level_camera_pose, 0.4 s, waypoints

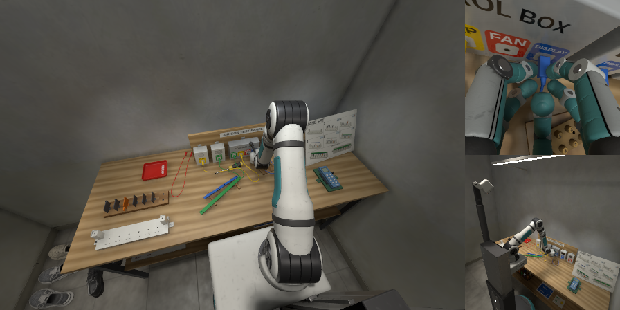R 158 818 712, 2 65 76, 89 34 -31, 23, tips 0 -22 146, 19 -6 146, 8 12 147, 12 -17 93, -14 -5 147. Base. Head -14 49. Camera 878, 0 75 66, 100 0 0
R539705428502565576589534469023t500500500i500500500m500500500r500500500l500500500 B500500500 E500500

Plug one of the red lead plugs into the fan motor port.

R541691420502565576588534468023
